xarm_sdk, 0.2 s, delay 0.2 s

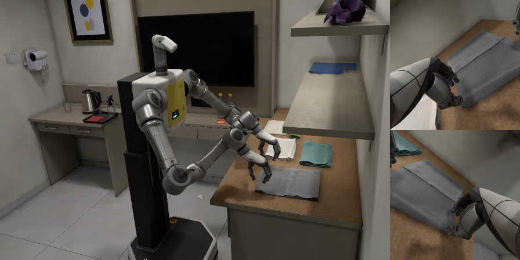R 584 -129 70, 4 0 -100, 100 0 4, 36, tips 14 25 134, 25 76 135, 6 77 135, -11 77 131. L 587 96 71, 4 -1 -100, -100 1 -4, 36, tips 14 -25 134, 25 -77 136, 6 -76 135, -11 -77 131. Base. Camera 884 -1544 887, -37 86 -36, 93 37 -7
right.set_servo_cartesian([583.8, -129.3, 70.0, 177.9, -0.2, 89.8])
right.set_gripper_position(294)
right.move_thumb(14.3, 24.7, 133.8)
right.move_index(24.6, 76.5, 135.5)
right.move_middle(6.5, 77.0, 135.5)
right.move_ring(-11.3, 77.3, 131.4)
left.set_servo_cartesian([586.6, 96.4, 71.1, -177.6, -0.6, -90.7])
left.set_gripper_position(292)
left.move_thumb(14.3, -24.7, 134.0)
left.move_index(24.9, -76.7, 135.6)
left.move_middle(6.3, -76.4, 135.0)
left.move_ring(-11.4, -77.2, 131.2)
base.move(0.0, 0.0, 0.0)

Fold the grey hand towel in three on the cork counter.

right.set_servo_cartesian([572.6, -129.2, 69.9, 179.4, 0.0, 89.8])
right.move_thumb(13.9, 24.1, 133.9)
right.move_index(24.4, 77.0, 134.7)
right.move_middle(6.3, 77.5, 135.0)
right.move_ring(-11.3, 77.5, 131.7)
left.set_servo_cartesian([575.5, 95.9, 71.2, -179.4, -0.1, -90.6])
left.set_gripper_position(294)
left.move_thumb(13.9, -24.2, 134.2)
base.move(0.0, -0.1, 0.0)
